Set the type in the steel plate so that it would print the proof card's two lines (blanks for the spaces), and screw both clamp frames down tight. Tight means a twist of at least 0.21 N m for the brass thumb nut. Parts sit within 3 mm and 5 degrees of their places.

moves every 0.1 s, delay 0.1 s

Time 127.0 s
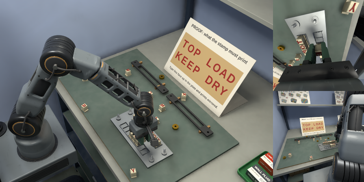C543 R509746441500600499416500446019e443641441

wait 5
R500502500
R499505499
R499512499
R499517500500501500500
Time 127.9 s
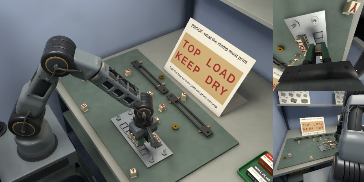C543 R509748441500600499416500446019e445642441

R500517500
R500514500
R500511500
R500507500
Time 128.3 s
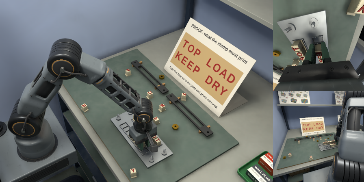C543 R509755441500600499416500446019e449644441

R500505500
R500504499
hold
hold
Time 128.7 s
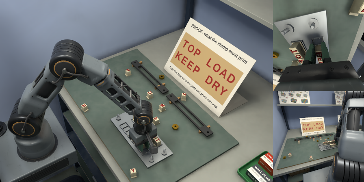C543 R509756441500600500416500446019e450645441

R500502500499500500511
hold
hold
hold
hold
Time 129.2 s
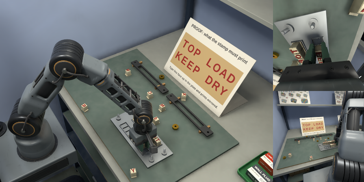C543 R509756441501600499416500446024e450645441

hold
R500497500
R500492500
R501486501500498500500
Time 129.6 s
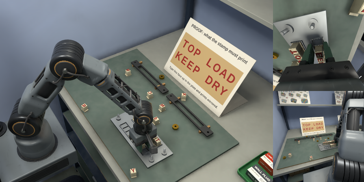C543 R509756441500600499416500446030e449644441

R502479503500495500500
R506481508500487499500
R512490516500475498500
R516497523499464498500
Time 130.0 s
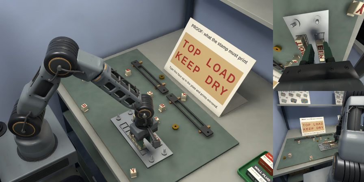C543 R511748444502600499425501434030e446642442

R520500528498456497500
R522500530497453496500
R522500531497452496500
R522500531496451496500
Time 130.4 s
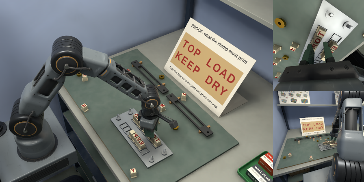C543 R520748456507600498483499402030e451646448

R522500531495451496500
R522499531495451496500
R522499531494452496500
R522500531493452496500
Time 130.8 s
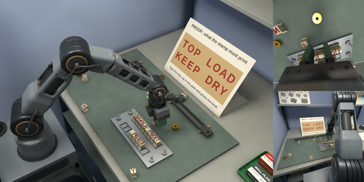C543 R530748470514599498554491417030e455651454

R522500531492452497500
R522500531491452497500
R522500531490451496500
R522499531490452496500
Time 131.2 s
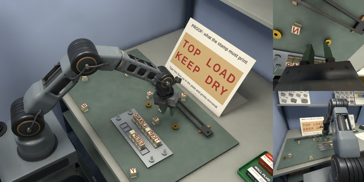C543 R540748484520598497595480477030e460658461

R522499531490453496500
R522500531488452496500
R522500531487452496500
R522499531487453497500
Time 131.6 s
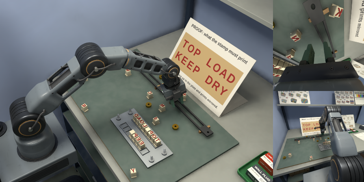C543 R550748498526596497584479550030e465669468

R522499531486453497500
R520500529486456497500
R518500526488462497500
R514499519491471497500
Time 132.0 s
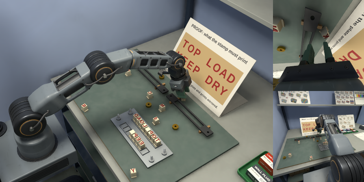C543 R559748511531595496531493595030e470684475

R508499511495483498500
R504499505498493499500
hold
hold
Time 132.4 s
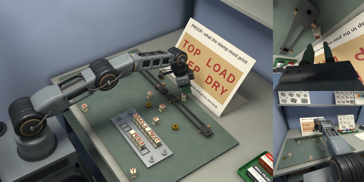C543 R562748515534594497509500600030e471691477

R500500500500500500500
hold
R500500500
R500500500
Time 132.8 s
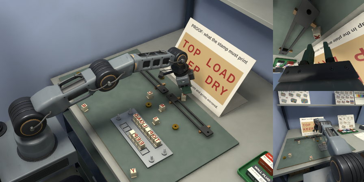C543 R562748515534594497509500600030e471691477

R500501500
R500506500
R500511500
R500515500
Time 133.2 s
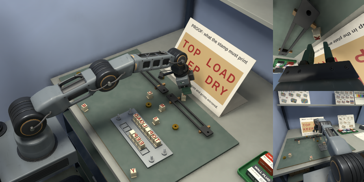C543 R562750515534594497509500600030e471692477

R500518500
R500516500
R501511500
R500506500
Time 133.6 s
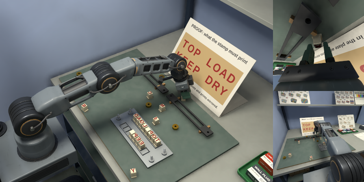C543 R562757515534594497509500600030e472695477

hold
hold
hold
R500500500500500500470
hold
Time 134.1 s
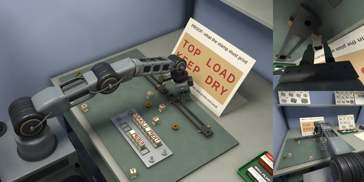C543 R562757515534594497509500600030e472695477

R500501500
hold
hold
hold
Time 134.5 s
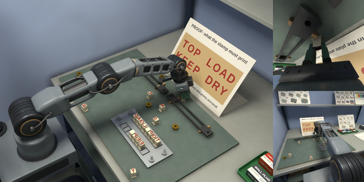C543 R562758515534594497509500600019e472695477

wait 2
R500494500
R500486499
R496474494500502500500
R491468486500505500500
R483475472500509501500
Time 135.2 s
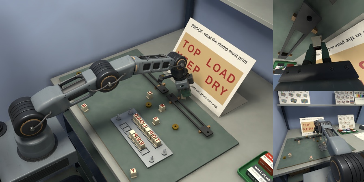C543 R561750514534594496512500599019e469684475

R476488460500512502500
R471495450500516502500
R466499444501519502500
R463500440500520502500
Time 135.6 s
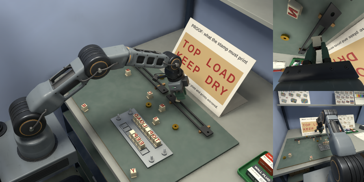C543 R550744495531595490532499595019e461662466

R462501439499520502500
R463501439499520502500
R463501438499520501500
R463501439499520500500
